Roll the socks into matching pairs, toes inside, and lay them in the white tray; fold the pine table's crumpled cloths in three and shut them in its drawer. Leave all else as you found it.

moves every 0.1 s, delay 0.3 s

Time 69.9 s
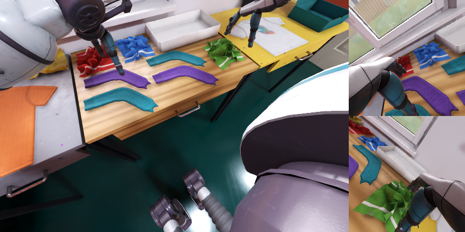C562 R580586407500600500439500579119t521486652i530630654m506630655e613448313 L437577353500600500561500421119t522514652i530370654m506370654e368539254 E462563

hold
B498498498
B492492492
B483484483
B474477475
B468472469
B465469466
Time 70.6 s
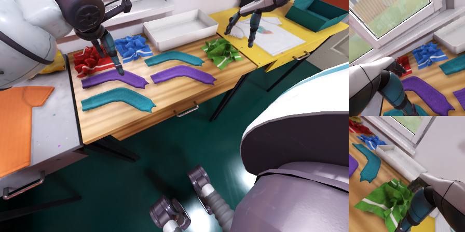C562 R581585406500600500439500579119t521486652i530630654m506630655e614448313 L437578353501600500561499421119t522514652i530370654m506370654e369539254 E462563

B464468466
B466469467
B470473471
B476478476
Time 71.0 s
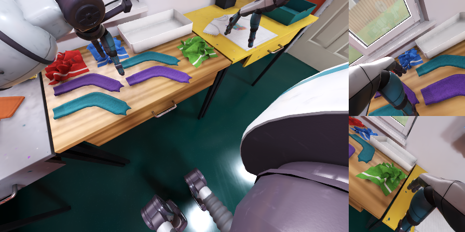C562 R580586407499600500439500579119t521486652i530630654m506630655e613448313 L437577353500600500561500421119t522514652i530370654m506370654e368539254 E462563

B483485484
B492493492
hold
hold
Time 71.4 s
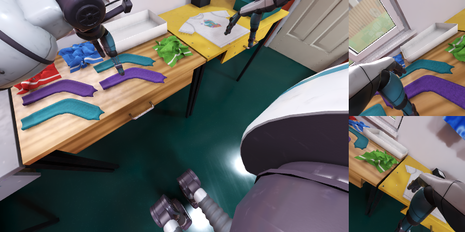C562 R580586407499600500439499579119t521486652i530630654m506630655e610449313 L437577353499600500561500421119t522514652i530370654m506370654e365539254 E462563

hold
hold
hold
hold
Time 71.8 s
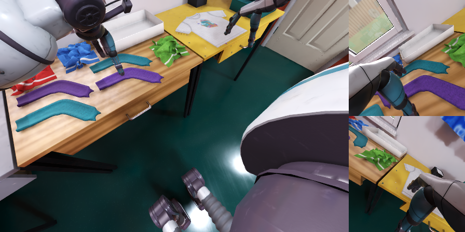C562 R580585407500600500439500579119t521486652i530630654m506630655e614448313 L437578353500600500561500421119t522514652i530370654m506370654e368539254 E462563

hold
hold
hold
hold
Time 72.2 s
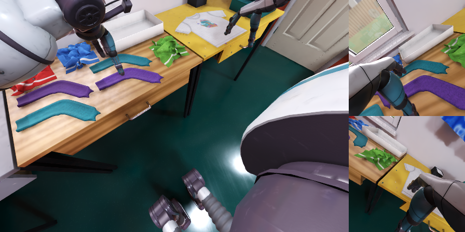C562 R580586407500600500439500579119t521486652i530630654m506630655e613448313 L437577353500600500561500421119t522514652i530370654m506370654e368539254 E462563

E505497
E527486
E559468
E592450
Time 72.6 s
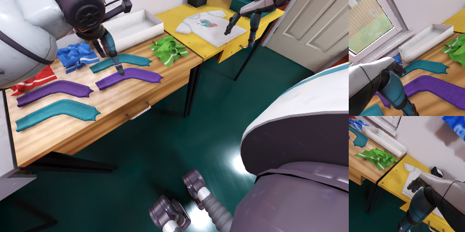C562 R581586406500600500440500580119t521486652i530630654m506630655e613448312 L437577353500600500561500421119t522514652i530370654m506370654e368539255 E462563

E613438
E616437
E598447
E565465
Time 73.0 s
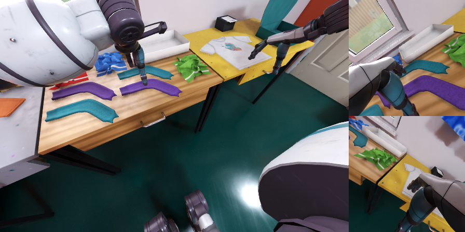C553 R629588370500600500467500594119t521486652i530630654m506630655e631451270 L476580363500600500533500406119t522514652i530370654m506370654e380542290 E480553

hold
hold
hold
hold
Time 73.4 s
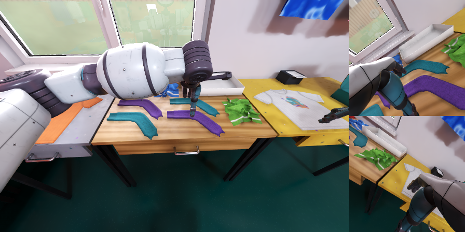C542 R667592315500600500500500600119t521486652i530630654m506630655e636455221 L521584360500600500500500400119t522514652i530370654m506370654e406545324 E499542

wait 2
R493498504500499500500t500501500i500499500m500499500 L499500503500502500500t500499500i500501500m500501500
R484496510500498500500t500504501i500496501m500495500 L498500506500505500500t500496501i500504501m500505500
R475494516500496500500t500508501i500493501m500492500 L496500509500508500500t500492501i500507501m500508500
R468494520500495500500t500510501i500491501m500490500 L494500512500511500500t500490501i500509501m500510500
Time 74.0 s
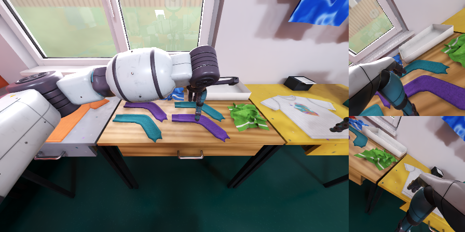C542 R668592313500600500501500600119t521487652i530629654m506630654e635455219 L523584360500600500497500400119t522513652i530371654m506370654e407546325 E500542

R462493524500494500500t500511500i500490500m500489500 L494500514500513500500t500489500i500510500m500511500
R458494526500494500500t500510500i500490500m500489500 L494501516500515499500t500490500i500510500m500511500
R456495526500493500500t500510500i500490500m500489500 L494501516500516499500t499490500i500510500m500511500
R456495526500493500500t500510500i500490500m500489500 L494501517500516499500t499490500i500510500m500511500e486500494
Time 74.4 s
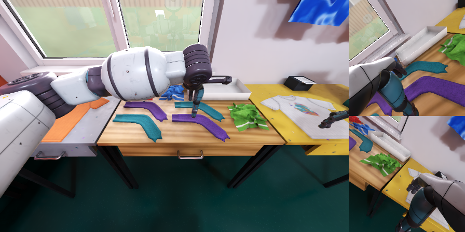C542 R655589321500600500495500600100t522498653i530618655m506619654e632452224 L522584364499600500482500402100t522502653i530382655m506381654e402546323 E500542

R456496526500493501500t500511500i500489500m500489500 L494501517500516499500t500489500i500511500m500511500e486499494
R457497526500494501500t500511500i500490500m500495500 L495501517501516499500t500489500i500510500m500505500
R458498526500494500500t500508500i500496500m500497500 L495501517501516499500t501492500i500504500m500503500
R458499526501493500500t500499500 L495501518500516500500t500502500
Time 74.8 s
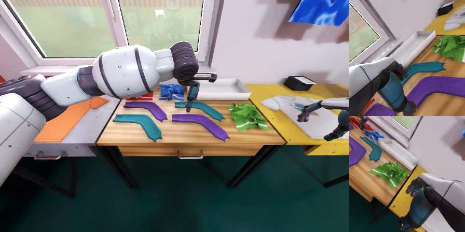C542 R637587332500600500485500599074t522511653i530605655m506605654e627449234 L519584371500600500460500408074t521489653i530395655m506395654e396546321 E500542

R457499526501493501500t500499500i500498500m500496500 L495501518500516500500t500501500i500502500m500504500
R457500525500493501500t500504500i500496500m500498500 L496501518500517499500t500496500i500504500m500502500
R458500525500493501500t501519498i500488499m500494499 L496501518500517499500t501480498i500513499m500506499
R458500526501493500500t500501500i500500499m500498500 L496501519500517499500t500499500i500501500m500502500
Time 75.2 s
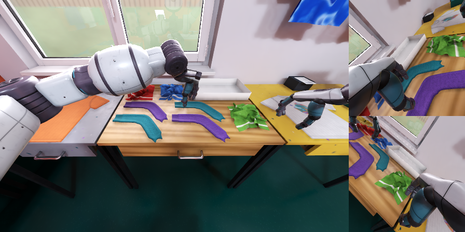C542 R620586343500600500476500597065t522515653i530600655m506601655e622448244 L518584379499600500439500420066t521485653i530400655m506399654e394547320 E500542

R458502525501494500500i500503500e494506523 L497503519500517500500t500504500i500497500e504502502
R458503525500494501500e498510522 L497504519500517500500e506502503
R459506525500493501500m500501500e501514523 L497507519500518500500m500499500e509506503
R459509524501493501500t500499500e501516525 L497511519500518500500t500501500e512510504
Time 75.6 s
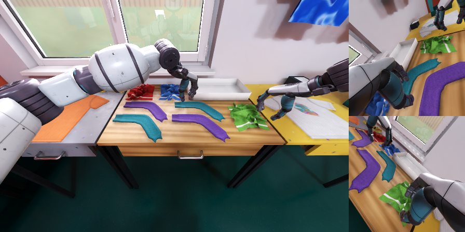C542 R602586354501600500466501594055t522521653i530596654m506598654e616449255 L516585387500600500421500438055t522479653i530404655m506402654e394549320 E500542

R459512525501494501500e501518526 L497515520500518500500e515511505
R459515524501494501500e501521528 L497516521500519500500e518511506
R459517524501493501500e501524529 L498518521500519500500e522512507
R460518523500493501500e501526530 L498519520500519500500e525511507
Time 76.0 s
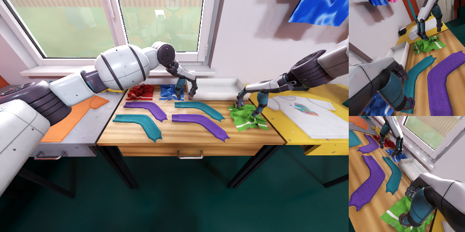C542 R585590365500600499458501591060t521518653i530598655m506598654e614454267 L515589395500600500408500461060t522482653i530402655m506402654e399552322 E500542

R463518522500494501500e501526528 L498520519500518500500e526509507
R467516519501495501500e502526525 L498517518501516500500
R474513515501496500500e502521519 L499514513501512500500
R482509510501497500500e501516514 L500510509501509501500
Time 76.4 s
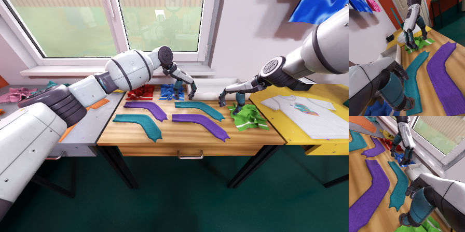C542 R568597375500600499449501586060t521518653i530598655m506598654e613464279 L514596403500600499401500487060t522482653i530402655m506402654e409557324 E500542

R490505505 L499505504500505501500
L500501501
hold
hold
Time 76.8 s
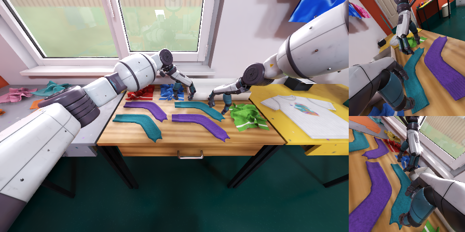C542 R560601380501600499445501584060t521518653i530598655m506599654e612470286 L514601407500600500400500502060t522482653i530402655m506402654e417558326 E500542

R499505501 L500505499
R498510501 L501510498
R497513501e503510506 L501513497
R497512501e505511505 L501512497
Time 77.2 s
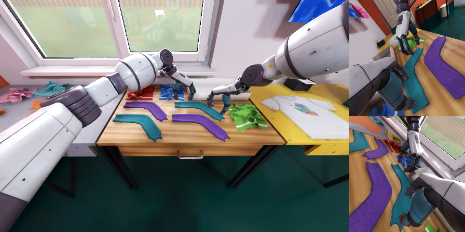C542 R560601381500600500445500584060t521518653i530598655m506599654e612470287 L514601407500600500400500501060t522482653i530402655m506402654e417558326 E500542

R497512501e502510506 L501511497
R497510501e500507506 L501511497
R498507500e500504504 L500507498
R499503500e500501502
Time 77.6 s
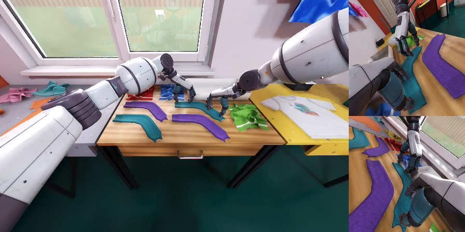C542 R558607381500600500445500584060t521518653i530598655m506599654e613474289 L515606406500600500400500501060t522482653i530402655m506402654e416561325 E500542

hold
hold
hold
R500501500 L500502500
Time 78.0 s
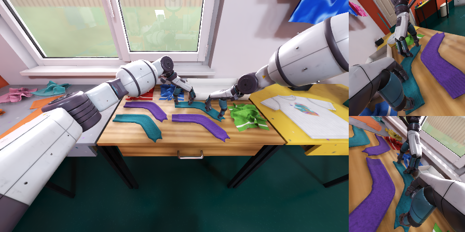C542 R558609381500600500445500584060t521518653i530598655m506599654e613475290 L515608406500600500400500501060t522482653i530402655m506402654e416562325 E500542

R500502500 L500503500
R500502500 L500503500
R500503500 L500503500
R500503500 L500503500
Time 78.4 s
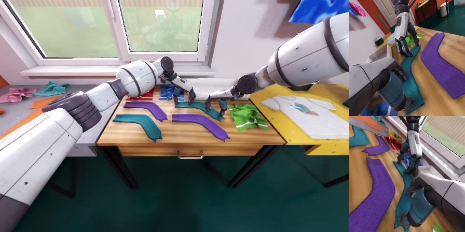C542 R558609381500600500445500584060t521518653i530598655m506599654e612475290 L515609406500600500400500501060t522482653i530402655m506402654e416562325 E500542

R500503500 L500503500
R501503500 L500504500
R501503500
hold
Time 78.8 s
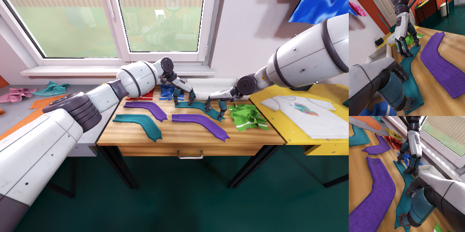C542 R558610381500600500445500584060t521518653i530598655m506598654e612476291 L515610406500600500400500501060t522482653i530402655m506402654e416563325 E500542

R500504500
Li500499500
R500503500
hold
Li501499500
Lm499500501
L500504500
Ri501501500 Lt500501501i500499500
hold
Rm499500501
Lm500499500
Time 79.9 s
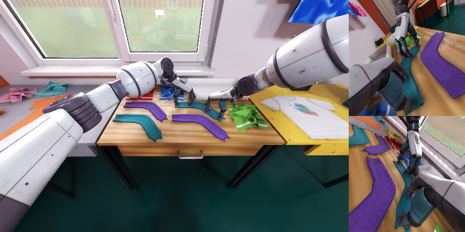C542 R558610381500600501445500584060t521518653i530598655m506598654e612476291 L515610406500600500400500501060t521482653i530402655m505402655e416563325 E500542

R501502500 Lt500501500
R502495500499500500500
R503486499 Lt500501499m501499500
R505474498499501500500i499500500m501500500e505486485
R508465496499502500500e502478480
R513459494499504500500e499471475
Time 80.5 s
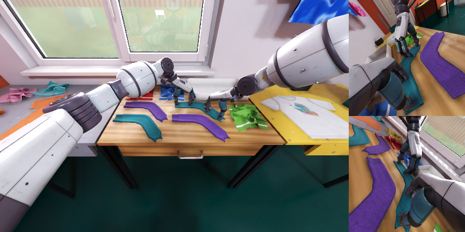C542 R558608381500600500445500584060t521518653i531599655m505599655e613475289 L515610406500600500400500501060t521482654i530402654m505402654e416563325 E500542

R518458492500505500500m500500499e499469471
R521461491500507500500e499471470
R523467491500508500500e500475471
R520476493499508499500e500481477
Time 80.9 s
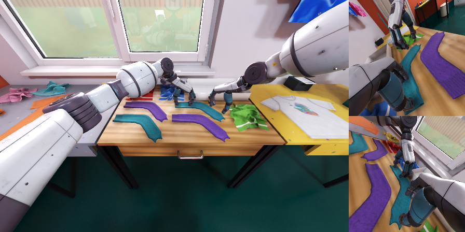C542 R563594379500600500449500586061t521518653i530599655m506599655e614464279 L515610406500600500400500501060t521482653i530401654m506402654e416563325 E500542

R516483495499506499500e500487483
R509492497
R503498500500501500500 Li499500501m499499501
R500501501 Lt500500501
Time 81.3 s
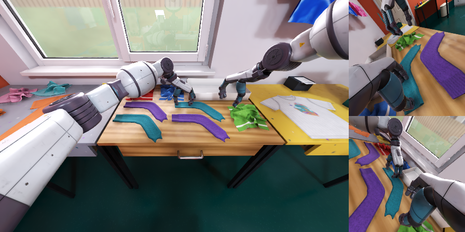C542 R570582375499600500457500591060t521518653i530599655m506598654e614457271 L515610406500600500400500501061t521483653i530401654m506402654e416563325 E500542

hold
hold
Lm500499500
hold
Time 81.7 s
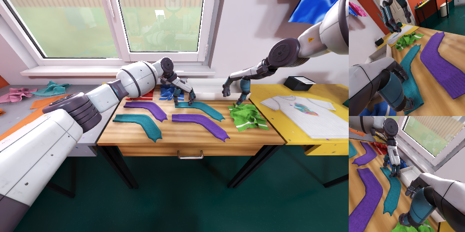C542 R573579374499600500460500592060t521518653i530599655m506598654e614455268 L515610406501600500400501501060t521483653i530402655m506402655e416563325 E500542

R500502501 Li500500499
hold
R500501501 Lt500501499i501500499m501499500
hold
hold
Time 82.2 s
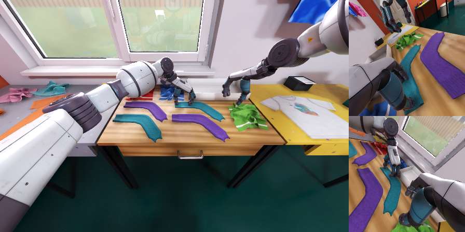C542 R572579374500600500460500592060t521518653i530599655m506598654e614455268 L515610406500600500400500501060t521482654i529402654m505402655e416563325 E500542

hold
R501500500
R503498500
R505497500501500501500 Li500500501
R507495499502501501500 Lt500500501
R510494498503501501500e505497490 Lm499499501
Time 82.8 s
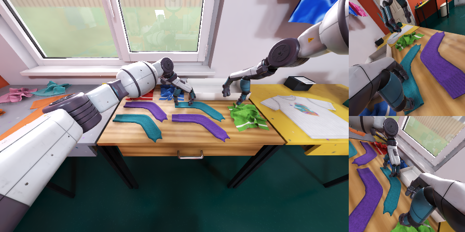C542 R573579374500600500460500592060t521518653i530599655m506598654e615455268 L515610406500600500400500501061t521483653i530402654m506402654e416563325 E500542

R511492498503501501500e507498488
R513492497503501502500e511500486
R515490497504501502500e513500483
R517489497504501502500e514500481
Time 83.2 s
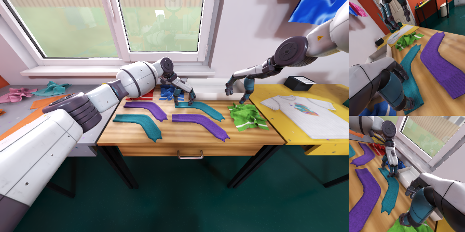C542 R576577374498600503461497592060t521518653i530599655m506598654e616455265 L515610406501600500400501501060t521482654i530402655m506401655e416563325 E500542

R518489495505501502500e516502480
R519489494505501502500e517502477
R520488494506502503500e518503475
R522488494506502503500e519505474 Lt501500499i499500499m500500499
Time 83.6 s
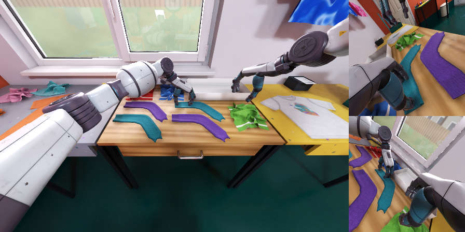C542 R583572372495599510463489592060t521518653i530599655m506598654e623455256 L515610406500600500400500501060t521482654i530402655m505401655e416563325 E500542

R522489493507502503500
R523490492507503503500
R523490490507503503500
R522490490507503502500
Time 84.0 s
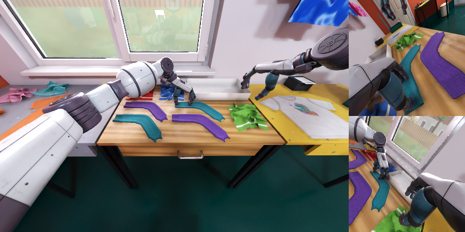C542 R590567369492598518465480592060t521518653i530599655m506598654e629456248 L515610406500600500400500501060t521482653i530402654m505401654e416563325 E500542

R521493489507504502500 Li500500501m501500501
R521495490507504502500 Li501500501
R519498489507504503500 Lt500500501
R518500488507504503500e522524471 Lt500500501
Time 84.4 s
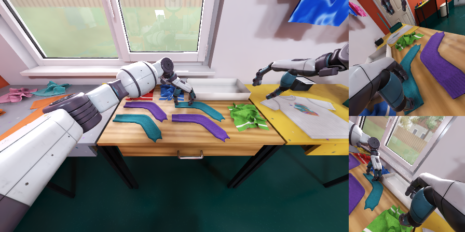C542 R600563365489595530471468590060t521518653i530599655m506598654e640463232 L515610406500600500400500501060t521482653i529402654m506401654e416563325 E500542

R516502488506504502500e523528471
R514504489505504502500
R513506490505504502500
R511509492505505502500e521536478
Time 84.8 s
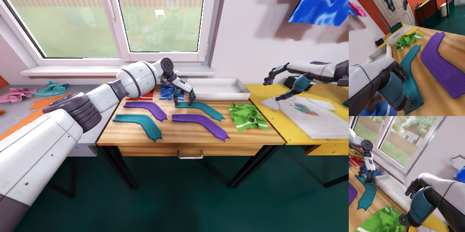C542 R607562360487591540478458588060t521518653i530599655m506598654e649472220 L515610406500600500400500501060t522482653i530402655m506402654e416563325 E500542

R510510495505506502500e522543481 Lm499500501
R510513498504506502500e521546484
R510515502503507502500e518548491 Lm499500500
R510517507502508502500e516549497
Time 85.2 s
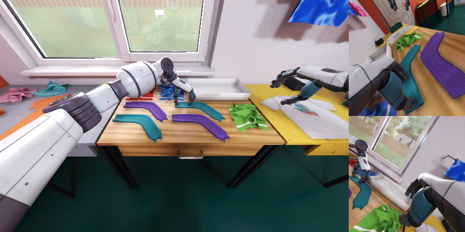C542 R612565357488587548486451586061t521518653i530599655m506598654e658488210 L515610406500600500400500501060t522482654i530402655m506402655e416563325 E500542

R510518510501509501500e514551502
R510519512499510500500e512550506 Li500500499
R509520513498509500500e510550508
R507520513497509499500e507549512 Lm500499500
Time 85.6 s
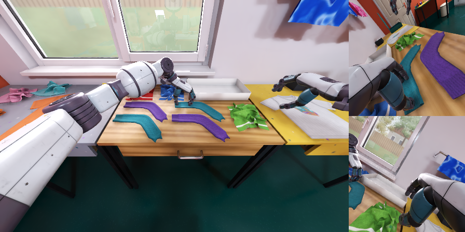C542 R616572359491585552496448585060t521518653i530599655m506598654e665508207 L515610406500600500400500501060t521482654i530402655m505402655e416563325 E500542

R504519513496508497500e505548515 Li500499500
R500516511495506495500e503542517 Lt500500499
R497511509495504494500
R495508507494503493500 Lm501499500
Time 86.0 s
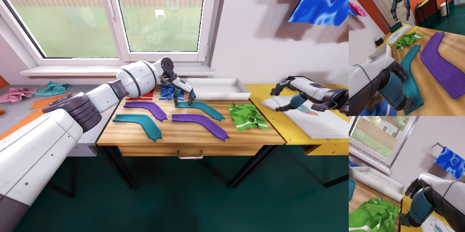C542 R619580364498587548506452587061t521518653i530599655m506598654e668528212 L515610406500600500400500501060t521482654i530402654m505402654e416563325 E500542

R494505505493501492500 Li500500501
R492504505493499492500e498519519
R490504505493498493500 Lm500500501
R486504507492497494500 Lt500500501
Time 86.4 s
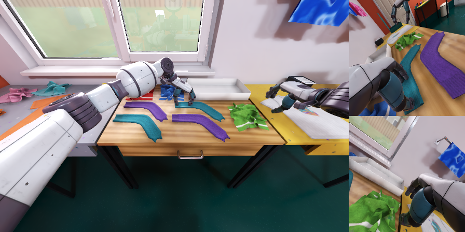C542 R617584367508591540505459591061t521518653i530599655m506598654e668542219 L515610406500600500400500501061t521482653i530401654m506401654e416563325 E500542

R481506508492495496500e495515525
R479507509492494498500e494513526
R475506510491493500500e493513528
R472508511491492501500e491513531
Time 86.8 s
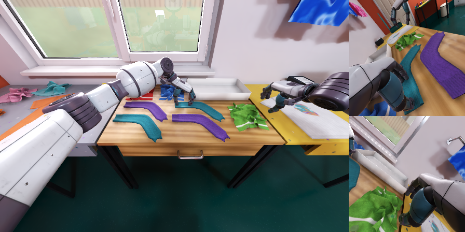C542 R612586369514594531498469595061t521518653i530599655m506598654e667548228 L515609405501600500400501501060t521482653i530402655m506402655e416563325 E500542

R469506511492491501500e491510530
R467505511492490502500e490509531 Lm499500500
R466503511492489502500e489507531 Li499499500
R466503510493489502500e488506530
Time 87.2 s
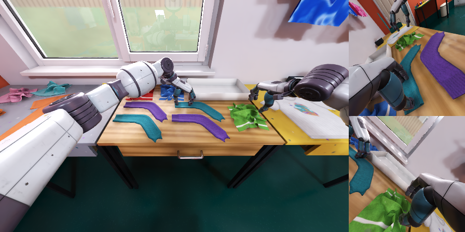C542 R600589373511597521486481597061t521518653i530599655m506598654e664553241 L515609406500600500400500501060t521482653i530402655m506402655e416563325 E500542

R465500509494490502500e488503529
R467499508494490502500e488501528
R468497508495490502500e489500525
R470497507495490502500e489500523 Li501500499
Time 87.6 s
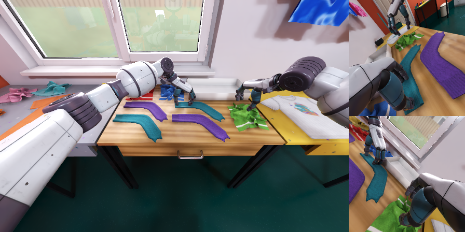C542 R585590376506599512472490595061t521518653i530599655m506598654e659556254 L515610406500600500400500501060t521482653i529402655m505402655e416563325 E500542

R473496505496491502500e489498522
R475496504496492502500e491498518 Lm501499500
R477496503497492501500e491497517 Lt500501499
R481496503498493501500e492498514
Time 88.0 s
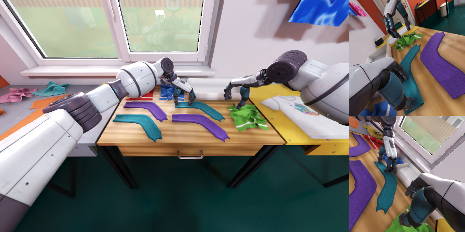C542 R574588379502600506460496591061t521518653i530599655m506598654e655556262 L515610406500600500400500501060t521482653i530402654m505402655e416563325 E500542

R483496502498494501500e493496513 Li500500501
R486496502498495501500
R489496502499496500500
R492499501499497500500 Lt500500501
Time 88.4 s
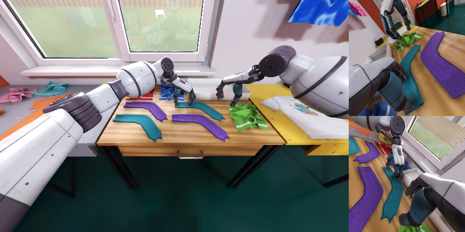C542 R564586379500600502449499586061t521518653i530599655m506598654e651554271 L515610406500600500400500501061t522483653i530402654m506402654e416563325 E500542

R495499501
hold
Lm499500501
hold
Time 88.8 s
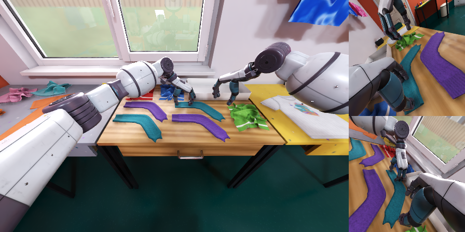C542 R560585380500600500445500584061t521518653i530599655m506598654e649554274 L515609406501600500400501501060t521482653i530402655m506401654e416563325 E500542

hold
R499506501
R498513501
R498520501
R498525501e500505498
R498530502 Lm500499500
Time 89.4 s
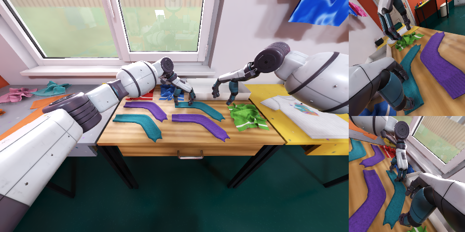C542 R560585380500600500446500584061t521518653i530599655m506598654e649554274 L515609406500600500400500501060t521482653i530402655m505402655e416563325 E500542

R497532502500499500500
R497533502
R498528502
R498522502
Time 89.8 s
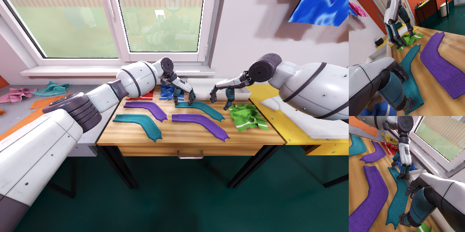C542 R559595381500600500446500584061t521518653i530599655m506598654e649557273 L515610406500600500400500501060t521482653i530402655m505402655e416563325 E500542

R499515501
R500509501
Li499499500
Lm501500500
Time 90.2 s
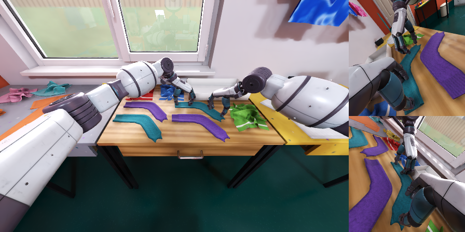C542 R558607381500600500445500583061t521518653i530599655m506598654e648562273 L515610406500600500400500501060t521482653i530402655m506402655e416563325 E500542

hold
R500500500
R500501500 Lt500500499i500499499
R500503500
R500504501 Li501499500m500499500
R500504501 Li501500500m499499500
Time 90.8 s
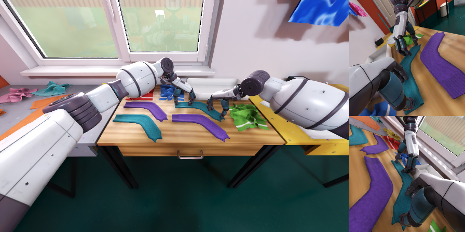C542 R558609381500600500445500583061t521518653i530599655m506598654e648563273 L515610406500600500400500501060t521482653i529402655m506402654e416563325 E500542

R500503501
R500503500 Lt499500501
R500503500 Li500500501
R500504500 Lm500500501
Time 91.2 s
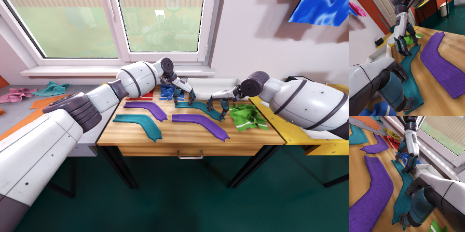C542 R558610381500600500445500583061t521518653i530599655m506598654e648563273 L515610406500600500400500501061t521482652i530401654m506401654e416563325 E500542

hold
Ri501499500
Rm500500501
R500504500
